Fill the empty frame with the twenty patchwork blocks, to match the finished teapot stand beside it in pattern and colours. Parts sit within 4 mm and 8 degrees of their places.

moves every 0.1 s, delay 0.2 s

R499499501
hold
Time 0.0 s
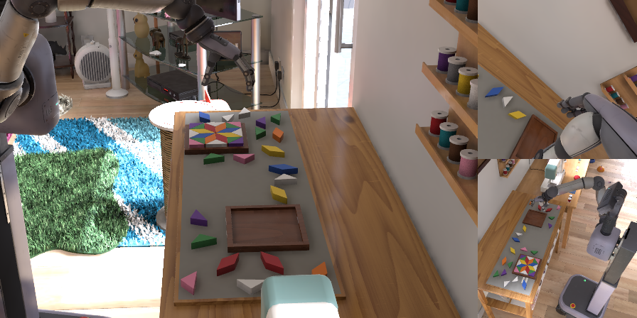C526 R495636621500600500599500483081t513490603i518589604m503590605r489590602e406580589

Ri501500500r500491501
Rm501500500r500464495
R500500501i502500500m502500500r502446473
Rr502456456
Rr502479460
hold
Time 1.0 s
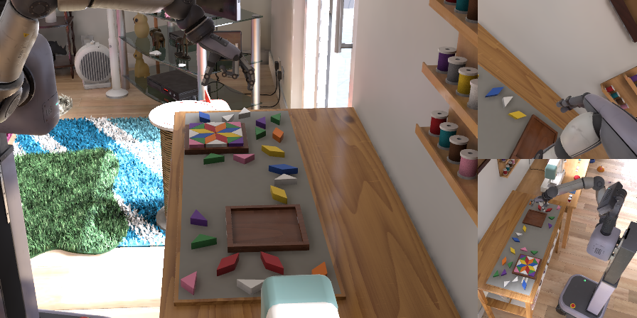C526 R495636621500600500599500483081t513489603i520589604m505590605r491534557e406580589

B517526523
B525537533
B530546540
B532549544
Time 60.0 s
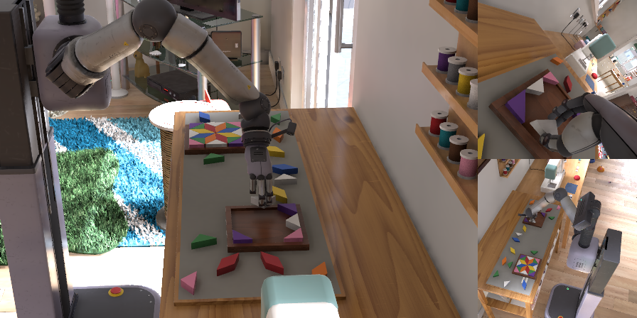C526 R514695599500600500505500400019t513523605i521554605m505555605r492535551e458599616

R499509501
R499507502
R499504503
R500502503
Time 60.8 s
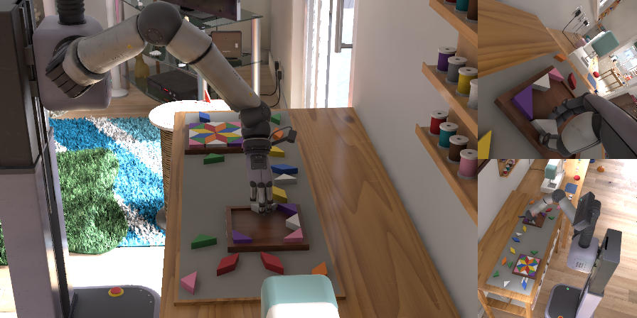C526 R514700600500600500505500400019t514523605i521554605m505555605r492535551e460602617

Rt500503499i499498499m500498499
R499499501t500499500i500499500m500499500
Rt500498500i500502500m500502500
R499498501t500497500i500503500m500503500
R499496501t500496500i500504500m500504500
R499494501t500493500i500508500m500508500r500500501
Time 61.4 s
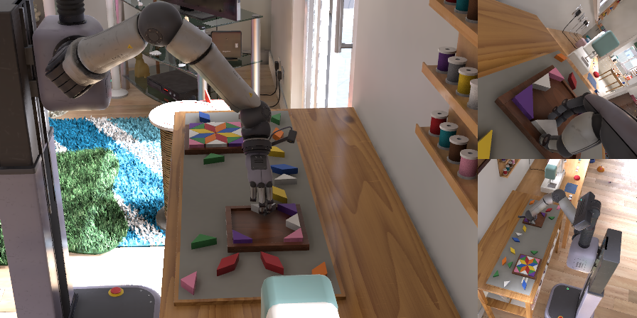C526 R514700600500600500505500400022t513521605i521556605m505556606r492535551e461602617

R499490501t500492500i500509500m500509500r500499503e495497496
R500486503r500499504
R501485512500496500500t500497500m500503500
R502486525500492500500r500500502
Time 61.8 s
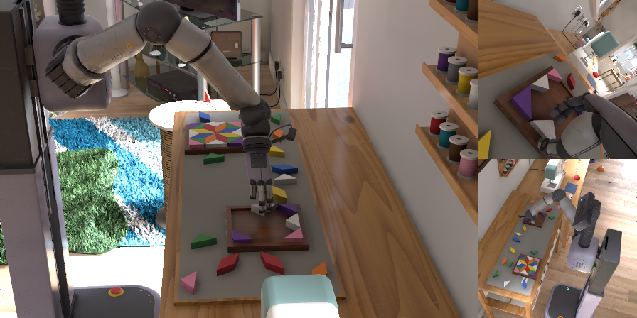C526 R514698600500600500505500400038t513514605i521564605m505565606r492534552e460601617

R504488544500487500500
R505491559500483500500r500500501e504489523
R506493568500480500500i499500500e506491527
R506495572500478500500e506493529
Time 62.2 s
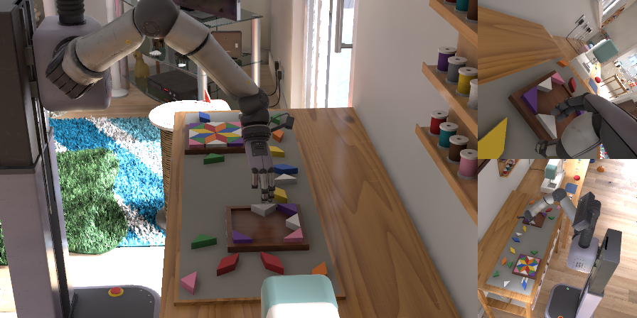C526 R515694608500600500514500401042t513512605i521566605m505567606r492534555e459598618

R506496573500478500500e507495532
R506496574500478500500e507496533
R506497574500478500500e507498533
R506497574500478500500e507500533
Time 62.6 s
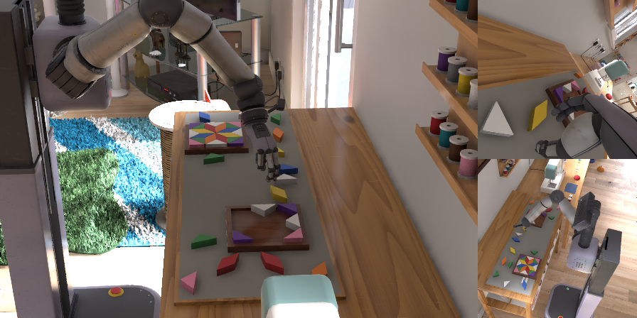C526 R517693630500600500536500407042t513512605i520566605m505567606r492534555e460596627

R506498574500478500500e507502533
R506498574500477500500e506504533
R506498574500477500500e506506534
R506499574501477500500e506508534
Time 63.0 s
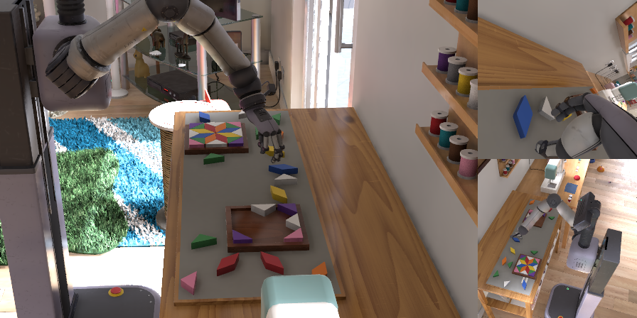C526 R519692652500600499557499418042t513512605i520566605m505567606r492534555e463595638

R506499574501478500500e506510534
R506500574501478500500e506512533
R506501574501478500500e506515533
R506501574500478500500e505517533
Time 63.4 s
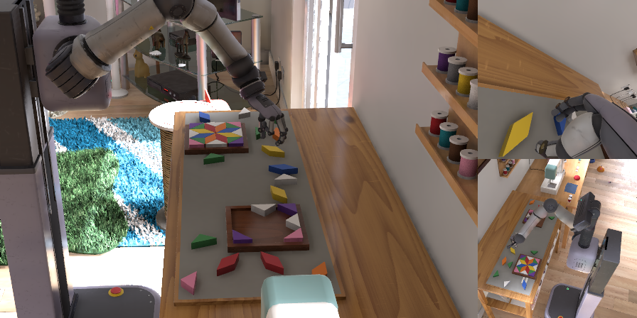C526 R521692675500600499575500434042t513512605i520566605m505567606r492534555e464597649

R506502574500478500500
R506502574500477500500
R507503574501477499500
R506503573501478499500e503528532
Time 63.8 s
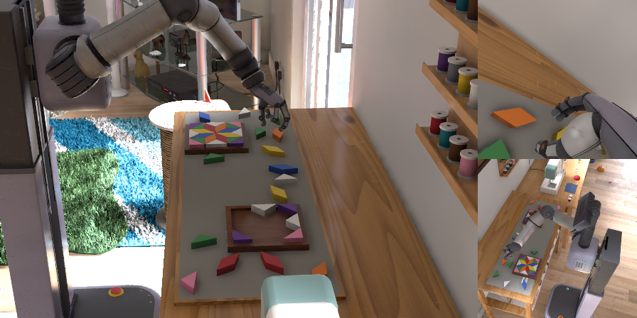C526 R523693698499600499588500453042t513512605i520566605m505567606r492534555e466602659

R506503570501479499500e506535526
R505504565501480500500e507539521
R505505553501484500500e506538516
R503507539501488500500e503530514
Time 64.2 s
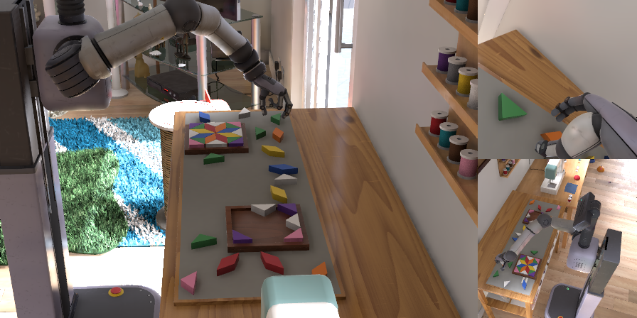C526 R525694721500600499597500475042t513512605i520566605m505567606r492534555e467611669

R502505524500493499500e501520510
R501503512500496499500
hold
hold
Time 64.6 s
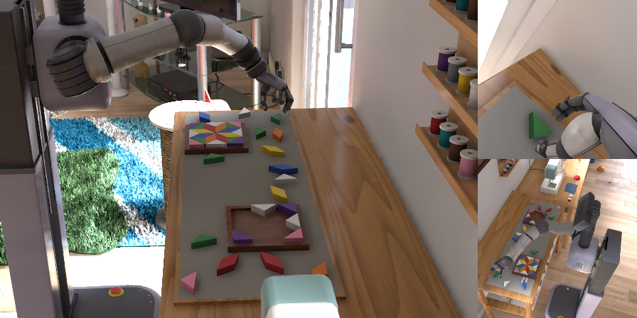C526 R526696733500600500599500488042t513512605i520566605m505567606r492534555e468621674

hold
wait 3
R499500498
hold
hold
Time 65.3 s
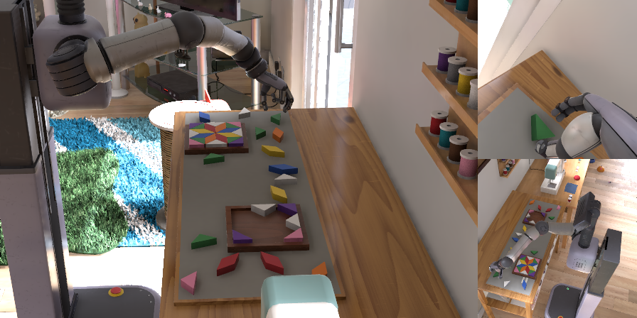C526 R527696734500600500599500489042t513512605i520566605m505567606r492534555e468622675

hold
hold
R500506500
R499512501e502511500
R499516501e503515499
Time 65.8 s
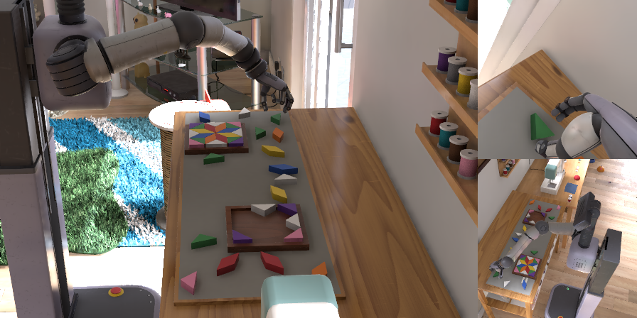C526 R526696733500600500599500489042t513512605i520566605m505567606r492534555e468622675

R499516501e503516498
R500512500
hold
R499503500
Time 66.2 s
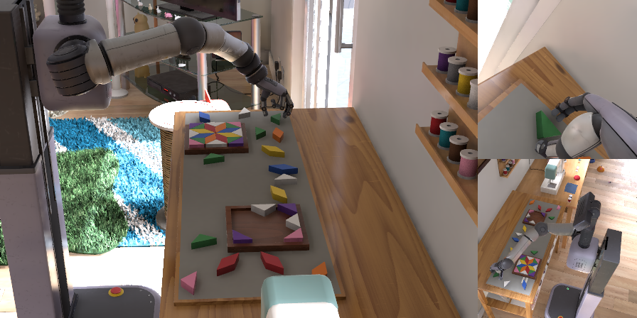C526 R527701733500600500599500489042t513512605i520566605m505567606r492534555e469626675

R499501500
hold
hold
hold
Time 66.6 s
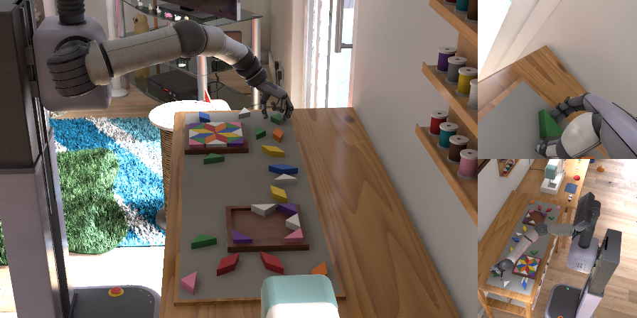C526 R527702733500600500599500489042t513512605i520566605m505567606r492534555e469627675

Rt500505500i500495500m500495500
hold
Rt500505500i500495500m500494500
Rt500505500i500495500m500494500
Rt500505500i500495500m500494500
Rt500505500i500495500m500494500
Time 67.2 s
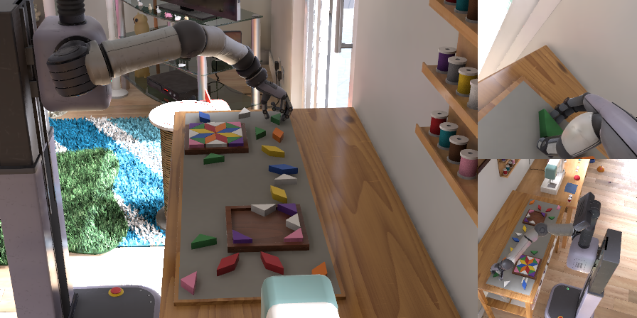C526 R527702733500600500599500489033t513516605i520562605m505562606r492534555e469628675

Rt500503500i500495500m500494500
Rt500503499i500499500m500498499
Rt500506498i500499499r500500499
Rr500500498
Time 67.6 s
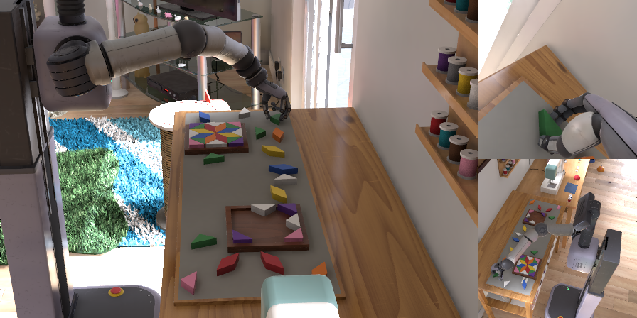C526 R527702733500600500599500489025t513519605i520557606m505556606r492534555e469628675

R499498500t500505499m500498499
R499494500m500497499r500500498
R499488500
R499481500
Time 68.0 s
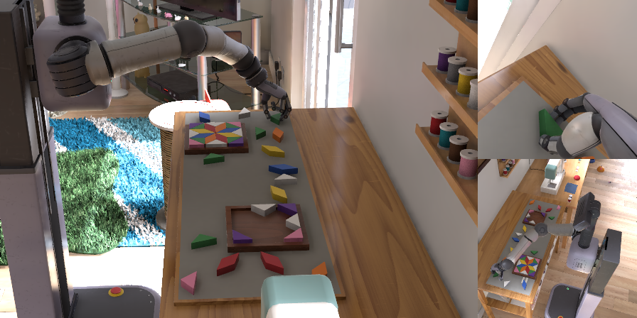C526 R527702733500600500599500489025t513520604i520558605m505557606r492534554e469628675

R499477500r500501499
R499476500
R499481500
R500487500
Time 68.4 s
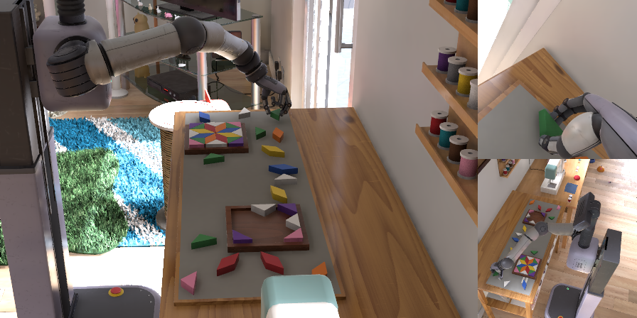C526 R526698733500600500599500489025t513520604i520558605m505557606r492534553e469625674

hold
hold
hold
hold
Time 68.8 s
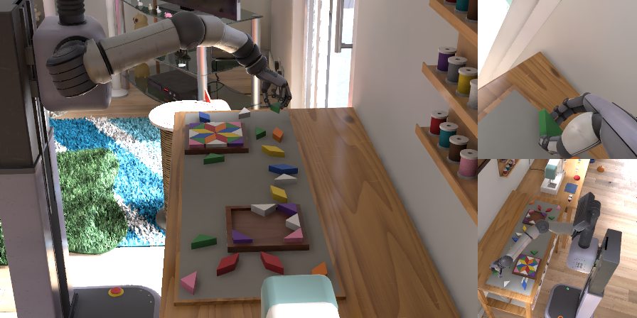C526 R527693733500600500599500489025t513520604i520558605m505557606r492535552e469622673

B500499500
B498491500
B495477500
B491462500
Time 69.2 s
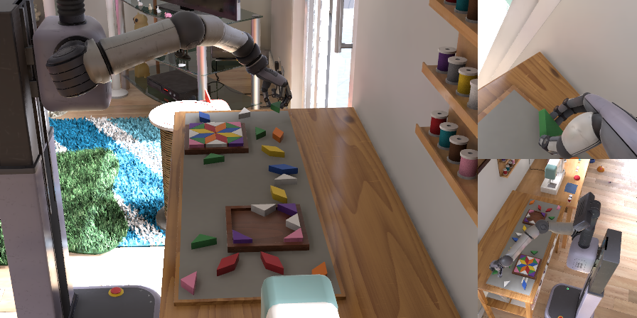C526 R527693733500600500599500489025t513520604i520558605m505557606r492535552e469622673

B488451500
B487447500
B489450500
B491459500
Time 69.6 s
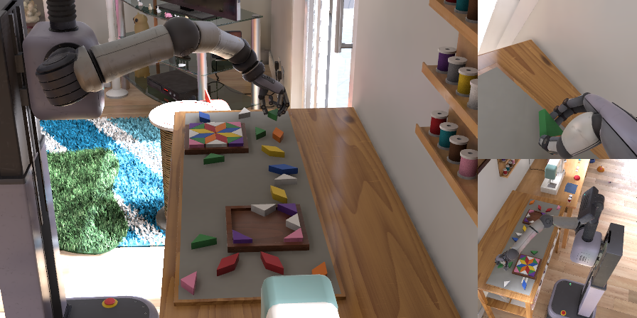C526 R523693716500600500599500489025t513520604i520558605m505557606r492535552e466621659

B494473500
B497489500
hold
hold
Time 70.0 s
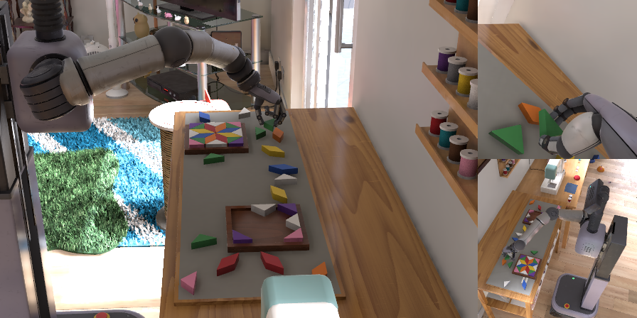C526 R521693700500600500599500489025t513520604i520558605m505557606r492535552e463622641

hold
hold
hold
hold
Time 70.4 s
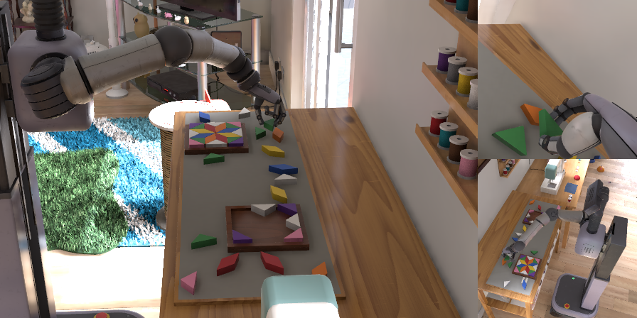C526 R521693701500600500599500489025t513520604i520558605m505557606r492535552e463622641

R499499499
R499498488500497499500t501504500
R500496473500493498500
R501495453500488496500
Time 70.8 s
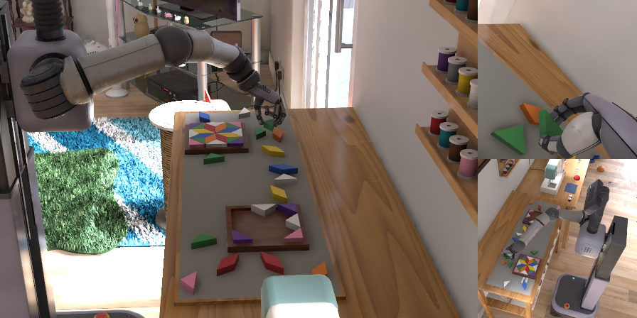C526 R521693701500600500599500489025t513520604i520558605m505557606r492535552e463622641

R501493437500484495500e505466439
R499493427500482494500e501466429
R498493423500481494500e496471424
R498494423501480494500e491477423
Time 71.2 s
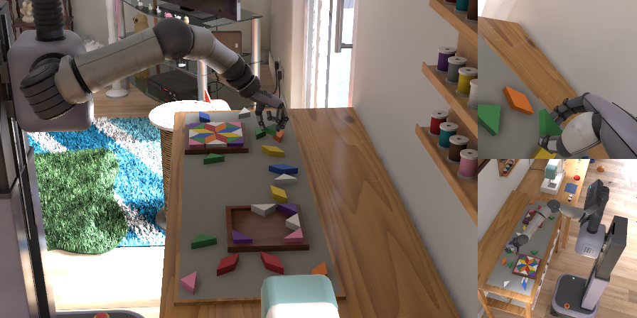C526 R522692687505600500600495502025t513520605i520558605m505557605r492535552e465614630

R498495423501480495500e487485421
R498496423501480495500
R498497422501480495500
R498498422502480494500
